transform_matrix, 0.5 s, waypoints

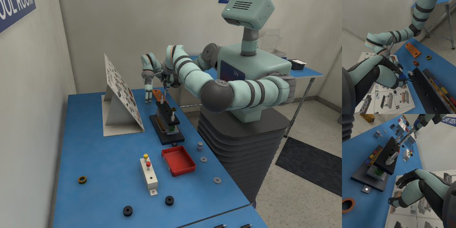R 447 -195 99, 1 0 -100, 32 95 0, 38, tips 13 14 104, 18 65 106, 3 64 106. L 396 -94 216, 0 0 -100, -9 100 0, 4, tips 13 -28 105, 13 -51 105, 6 -38 53. Base. Camera 697 722 619, -32 -78 -53, -94 34 7
right matrix: -0.946 0.325 0.007 0.447 0.325 0.946 0.001 -0.195 -0.006 0.004 -1.000 0.099; gripper: 0.038; thumb: 0.013 0.014 0.104; index: 0.018 0.065 0.106; middle: 0.003 0.064 0.106
left matrix: -0.996 -0.091 -0.005 0.396 -0.091 0.996 0.001 -0.094 0.005 0.002 -1.000 0.216; gripper: 0.004; thumb: 0.013 -0.028 0.105; index: 0.013 -0.051 0.105; middle: 0.006 -0.038 0.053
base: 0.000 0.000 0.000

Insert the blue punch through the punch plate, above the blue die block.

right matrix: -0.946 0.325 0.007 0.447 0.325 0.946 0.001 -0.195 -0.006 0.003 -1.000 0.099; thumb: 0.013 0.014 0.105; index: 0.018 0.065 0.105; middle: 0.003 0.065 0.105
left matrix: -0.996 -0.090 0.003 0.396 -0.091 0.996 -0.011 -0.093 -0.002 -0.011 -1.000 0.170; gripper: 0.000; thumb: 0.015 -0.040 0.101; index: 0.015 -0.041 0.102; middle: 0.006 -0.038 0.052
